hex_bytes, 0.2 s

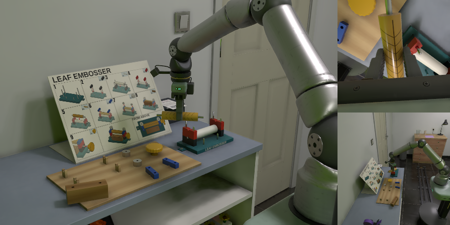R 40 442 1293, 0 100 0, 13 0 99, 29. Base. Camera 576, 0 32 95, 100 0 0

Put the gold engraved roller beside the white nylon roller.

67699F7EC8047FF401D34800800800
